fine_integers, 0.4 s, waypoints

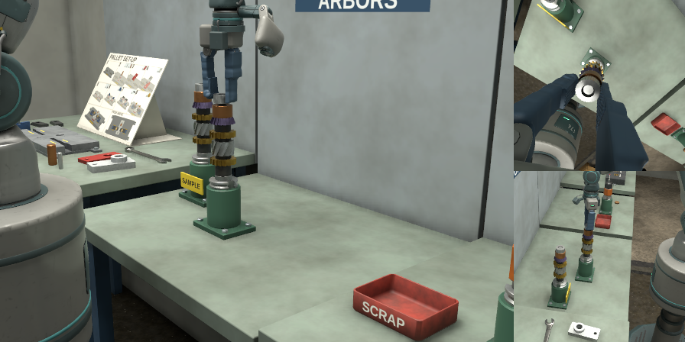R 517 126 300, 1 1 -100, 50 -86 0, 35. Base. Camera -21 -1020 473, 45 85 -26, 88 -47 0
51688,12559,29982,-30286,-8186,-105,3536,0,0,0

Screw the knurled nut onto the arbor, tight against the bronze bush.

51704,12529,29859,-30281,-8223,-86,4649,44,-52,-1
